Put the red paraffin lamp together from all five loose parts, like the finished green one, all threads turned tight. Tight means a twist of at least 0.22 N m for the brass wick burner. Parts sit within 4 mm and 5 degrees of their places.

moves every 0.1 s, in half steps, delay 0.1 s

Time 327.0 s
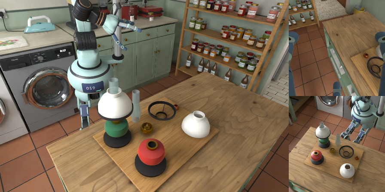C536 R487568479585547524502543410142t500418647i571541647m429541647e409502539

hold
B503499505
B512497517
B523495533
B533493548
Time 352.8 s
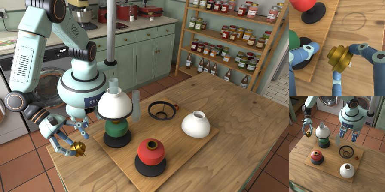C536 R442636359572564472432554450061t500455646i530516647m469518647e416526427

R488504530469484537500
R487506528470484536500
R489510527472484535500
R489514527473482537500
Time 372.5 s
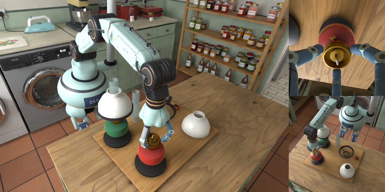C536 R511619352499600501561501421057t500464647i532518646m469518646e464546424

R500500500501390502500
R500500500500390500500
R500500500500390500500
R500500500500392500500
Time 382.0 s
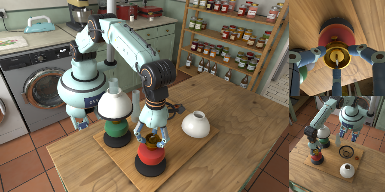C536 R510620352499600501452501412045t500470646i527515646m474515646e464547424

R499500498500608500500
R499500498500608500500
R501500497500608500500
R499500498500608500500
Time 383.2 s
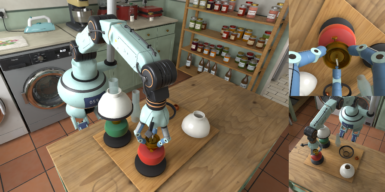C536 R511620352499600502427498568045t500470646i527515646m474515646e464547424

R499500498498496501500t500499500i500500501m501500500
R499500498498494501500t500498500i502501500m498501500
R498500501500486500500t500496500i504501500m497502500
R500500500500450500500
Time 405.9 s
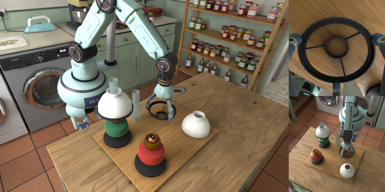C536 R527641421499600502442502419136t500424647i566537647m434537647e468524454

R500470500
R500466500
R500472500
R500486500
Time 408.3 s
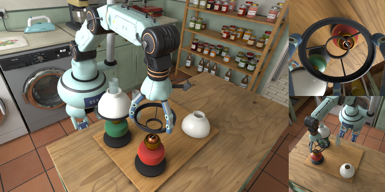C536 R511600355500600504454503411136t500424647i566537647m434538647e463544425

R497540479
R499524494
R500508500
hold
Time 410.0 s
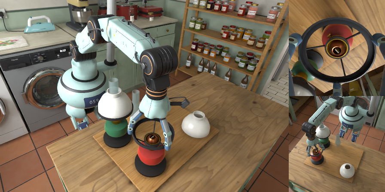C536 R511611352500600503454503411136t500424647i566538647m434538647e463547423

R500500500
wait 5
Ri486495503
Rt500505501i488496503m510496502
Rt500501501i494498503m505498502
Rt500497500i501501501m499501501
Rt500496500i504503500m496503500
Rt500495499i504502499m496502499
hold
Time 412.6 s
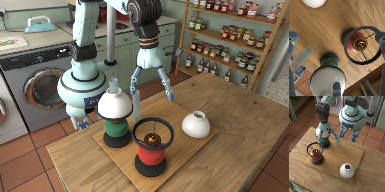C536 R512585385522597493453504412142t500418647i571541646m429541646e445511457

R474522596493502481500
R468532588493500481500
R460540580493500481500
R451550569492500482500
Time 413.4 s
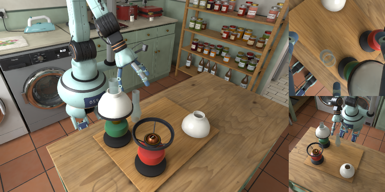C536 R494601413548585480455505411142t500418647i571541646m429541646e422501487

R463528495493496494500
R467524491493496494500
R474522488494496496500
R485528487495496498500
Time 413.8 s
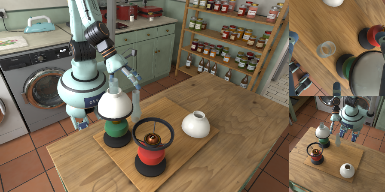C536 R487606411553582477458502409142t500418647i571541646m429541646e424501487

R497532488
R501522493
hold
hold
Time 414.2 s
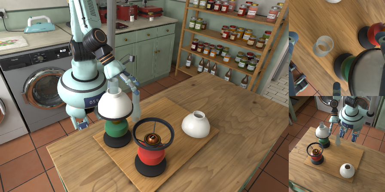C536 R487610410554581477458502409142t500418647i571541646m429541646e426502484

hold
Rt500505500i496498500m505497500
Rt500505501i487493504m513492504
Rt500505501i478488506m522488506
Rt500507501i478488504m522488504
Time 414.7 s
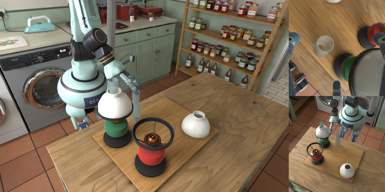C536 R487610410554581477458501409132t500422647i563536649m438536648e426502484

Ri478487502m522488502
Rt500506500i479487499m521488499
Rt500507500i481488499m519489499
Rt500508499i483490498m517490498
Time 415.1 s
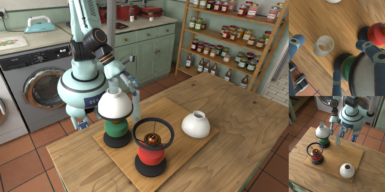C536 R487610410554581477458501409084t500430648i535520651m465520651e426502484

Rt500511499i484491498m515491498
Rt500509499i485492497m515491497
Ri486492497m514492497
hold
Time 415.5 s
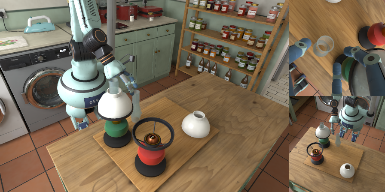C536 R487610410554581477458502409047t500443647i516509649m484509649e426502484

R500504500
R510520502i498499499
R520538504
R521546503498500501500
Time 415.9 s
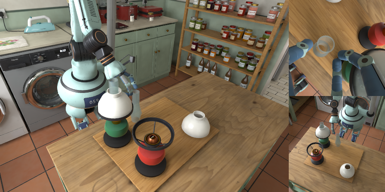C536 R488613410554581477458501409036t500444647i509505647m491505647e428502480

R517542503
R510524502
R503508501
hold
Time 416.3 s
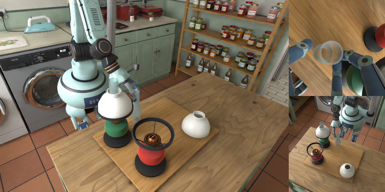C536 R492620411553581476459501409035t500444647i509505647m491505647e430503475

hold
Rt500511500
Rt500519500
hold
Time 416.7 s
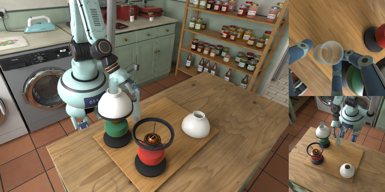C536 R492620411553581476459501409031t500450647i509505647m491505647e430503475

hold
Rt500507499m501499500
Rt500509498i499498499m501498499
Rt500511497i499496499m501496498
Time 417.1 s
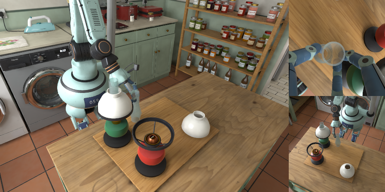C536 R492620411553581476459501409025t500460647i509507647m491507647e430503475

Rt500512497i498494499m501494498
Rt500512497i498492498m501492497
Rt500513497i497491497m501491497
hold
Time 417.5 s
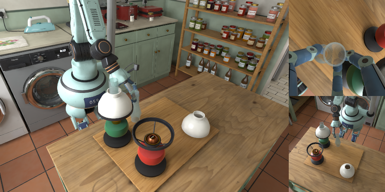C536 R492620411553581476459501409024t500462646i509506648m491506647e430503475

hold
R501494502
R501488502
R501480502
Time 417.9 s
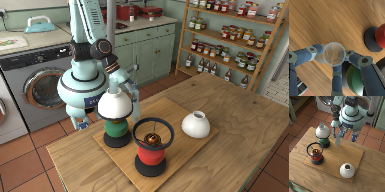C536 R492620411553581476458501409024t500462647i509506647m491506647e430503476

R501474502
R500466500
R500466500
R498478501
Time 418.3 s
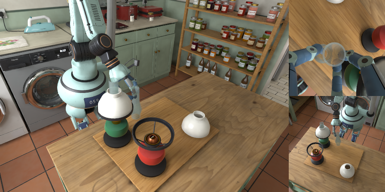C536 R492613411553581476459501409024t500462647i509506647m491506647e427502481

hold
hold
hold
R503480496501500497500
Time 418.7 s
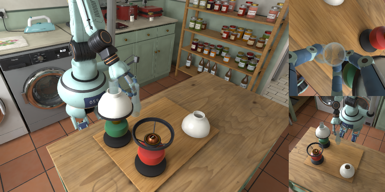C536 R491612411553581476459501409024t500462647i509506647m491506647e426502482

R504456494501502497500
R507438488504506498500
R512426479506510499500
R516418468506512499500
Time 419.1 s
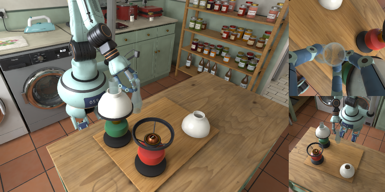C536 R493602409554581476456503410024t500462647i509506647m490506647e423501487

R521410459505516497500
R522414452503518496500
R524420447499516498500
R525430440496516500500
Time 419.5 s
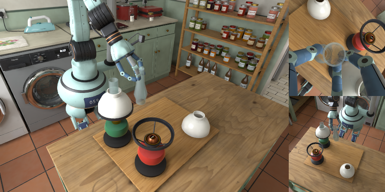C536 R497583399551581472445506416024t500462647i509506647m490506647e424501486

R525438431492516502500
R525448420488514503500
R522464410488514503500
R520476405491514504500
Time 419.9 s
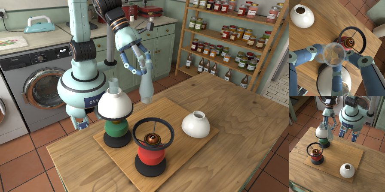C536 R502571382545581462436499423024t500462647i509506647m490506647e429503477

R519488403495512503500
R517500404499512503500
R514512407503514501500
R512538422504512500500
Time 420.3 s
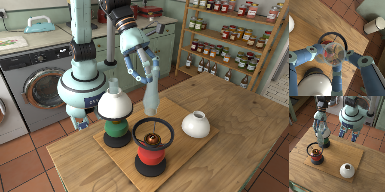C536 R506569361539581457429496429024t500462647i509506647m490506647e439508461

R510558440504510498500
R506562466
R502550490
R499528503
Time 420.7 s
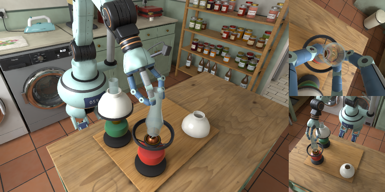C536 R508581350537582456425498434024t500462647i509506647m490506647e443513452

R499508503500500500500
hold
hold
hold
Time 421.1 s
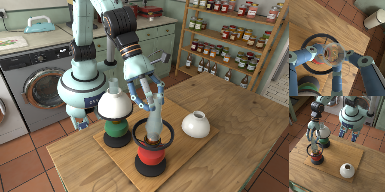C536 R507583350537582456425498434024t500462647i509506647m490506647e443513452

R498504501
R496508500
R497510499
R497510499
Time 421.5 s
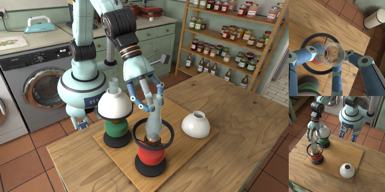C536 R507584350537582456425498434024t500462647i509506647m490506647e443513452

R500510500
R500508500
R500508500
R500510500
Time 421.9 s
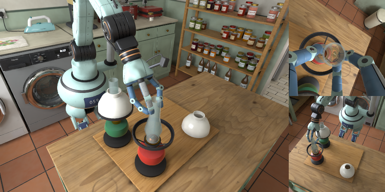C536 R507586350537582456425498434024t500462647i509506647m490506647e443513452

R500510500
R500508500
R500508500
R500508500
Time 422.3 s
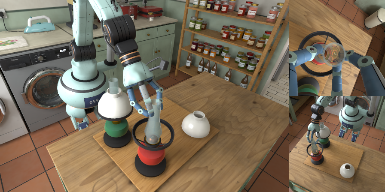C536 R507588350537582456425498434024t500462647i509506647m490506647e443514451

R498508501
hold
R500498500
hold
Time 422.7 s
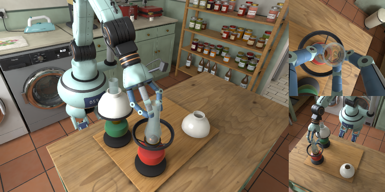C536 R507589350537582456425498434024t500462647i509506647m491506646e443513451

hold
R500500500
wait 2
Rt500501500i500499500m501499500
R500496500t500501500i500499500m501500500
R500484500t500499500i501501500m499501500
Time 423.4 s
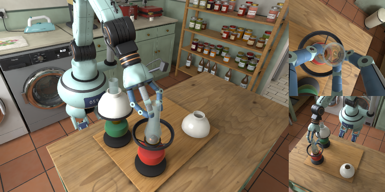C536 R507589350537582456425498434025t500460647i509506647m491506647e443514451

R498472501t500498500i503501500m497501500
R498466505t500494499i508504499m491504499
R500466509503502496500t500482500i529515499m472515500
R503470516506504493500t500481500i530517499m471516500
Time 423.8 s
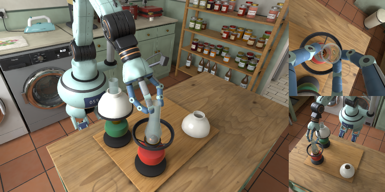C536 R507583351537582456425499434037t500455647i514509647m485509646e442512453

R503474525509506491500t500489500
R507480534511506490500t500501499
R516486539513506490500t500507500i504502500
R527490545516506486500t500509500
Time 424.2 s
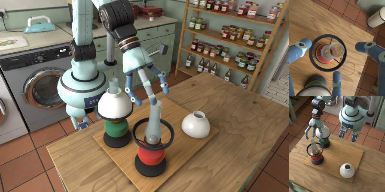C536 R508578357541582460422508438085t500443647i541524646m459523647e440510457

R537498551517506485500t500507500
R546508551517504485500
R557516551517504485500t500502500
R570528551520506486500
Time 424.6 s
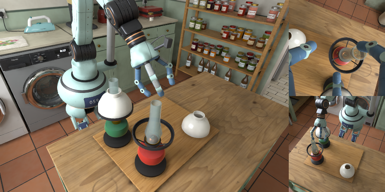C536 R517578368548582468421524443081t500451647i542524647m459524647e441509460

R583538556522506485500
R591548557525508486500
R592556556526510486500
R589562553528512485500
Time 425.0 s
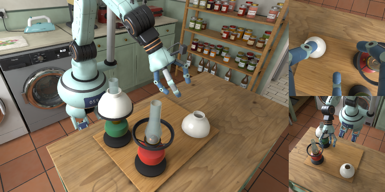C536 R536587381554581479421540454081t500452647i542524647m459524647e448513457

R586568552533514485500
R582572552537520485500
R575578551538522487500
R566584551539522489500
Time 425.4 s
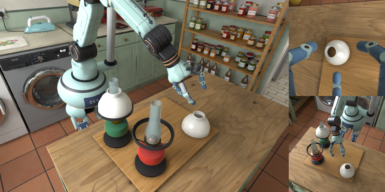C536 R555602393561579492421558477081t500452647i542524647m458524647e459520452

R554586545536522492500
R538576529524516495500
R523558511512508497500
R510530502
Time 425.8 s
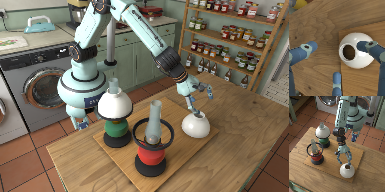C536 R565619401563577500423563501081t500452647i542524647m458524647e467527448

hold
hold
hold
R507522501
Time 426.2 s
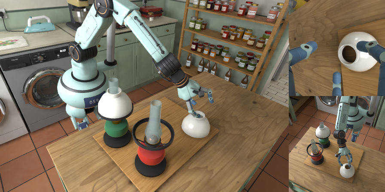C536 R566622401564577500423564502081t500452647i542524647m458524647e468528447

R517544503
R519550502
R514542502
R507524501
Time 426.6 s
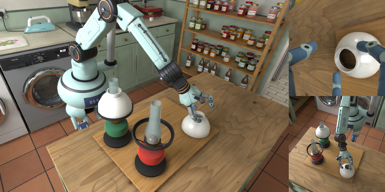C536 R569631402564577500423564502081t500452647i542524647m458524647e472533445

hold
hold
hold
Ri489494500m511494500
hold
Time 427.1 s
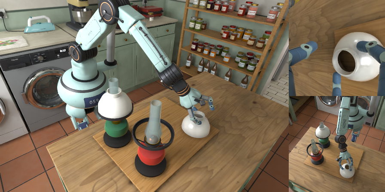C536 R570632402564577500423564502080t500452647i542524647m459524647e473533445

Ri491495500
Rm505497500
Ri496497499m507496499
Ri494496499m509495498
Ri491496498m511495497
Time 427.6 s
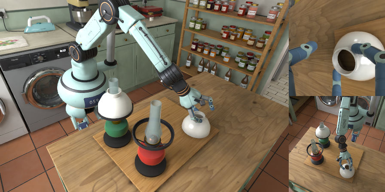C536 R570632402564577500423564502067t500452647i534518647m467518647e473533445

Ri489496498m511496497
Ri486496497m512497496
Ri484497496m512498496
hold
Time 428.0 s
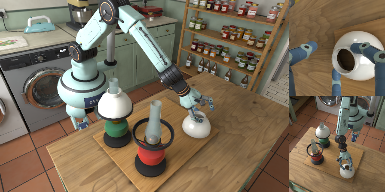C536 R570632402564577500423564502065t500452647i533517647m468517647e473534445

hold
R500494500
R500488500
R500480500
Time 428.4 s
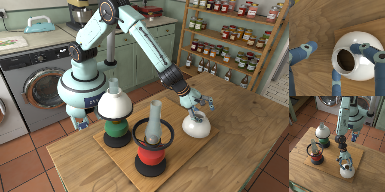C536 R570632402564577500423564502065t500452647i532518647m468517646e472533445

R500472500
R498464501
R498464501
R500478500
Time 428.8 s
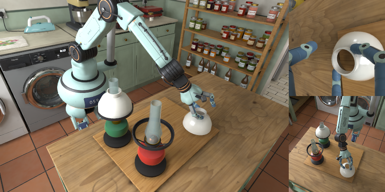C536 R570625402564577500423564502065t500452647i532518647m468517646e470530447

hold
hold
hold
R496468500502502499500
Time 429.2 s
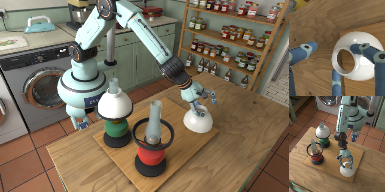C536 R570624402564577500423564502065t500452647i532518647m468517646e470530447

R489436496502504499500
R476410487502510499500
R465396477503516501500
R457390469503518501500
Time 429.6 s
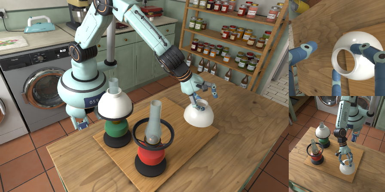C536 R566609400564577497424564508065t500452647i532518647m468517646e463522451

R453392465503520501500
R448394460501520502500
R447398456498520501500
R445400453496520502500
